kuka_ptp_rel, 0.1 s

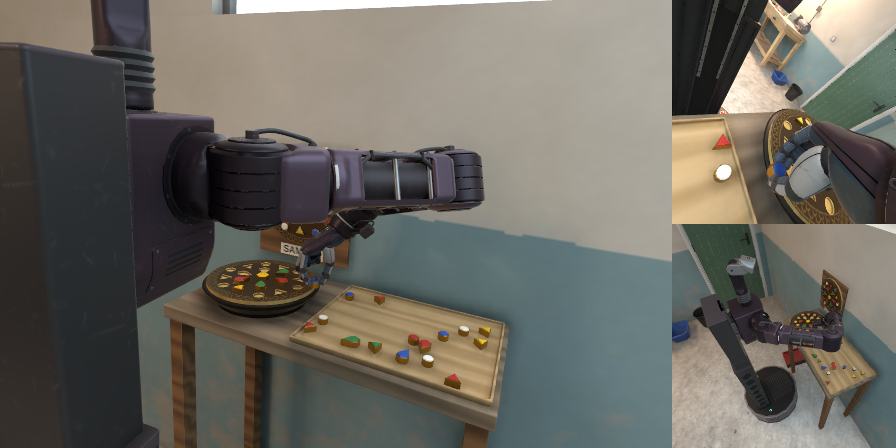R joints 92 48 -110 100 127 -60 -81, 420 -117 81, 0 0 -100, -44 90 0, 15, tips 13 26 104, 20 53 105, 5 53 105, -8 34 49, -18 34 44. Torso joints 671. Base. Camera -351 -411 422, 92 31 -25, 33 -94 7

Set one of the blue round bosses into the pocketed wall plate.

PTP_REL {A1 -0.46, A2 -3.60, A3 0.42, A4 1.10, A5 -0.67, A6 -0.57, A7 -0.58}
GRIP(0.0)
SET_little({little_x -0.2, little_y 1.0, little_z -0.6})
SET_torso({t1 3.4})
